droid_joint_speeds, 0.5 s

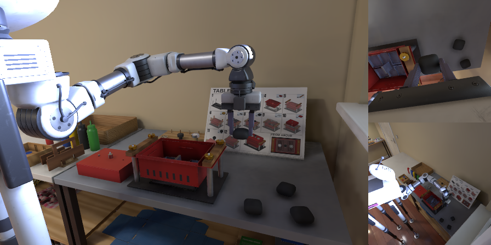R joints -13 105 87 96 75 92 78, 661 -312 188, 1 0 -100, 32 -95 0, 47. Torso joints 618. Base. Camera 34 -621 423, 73 63 -28, 64 -77 -6

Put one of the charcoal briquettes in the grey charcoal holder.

[-0.66, -0.03, -0.16, 0.64, -0.03, -0.03, 0.05, 0.67, 0.000, 0.000, 0.000, 0.000]
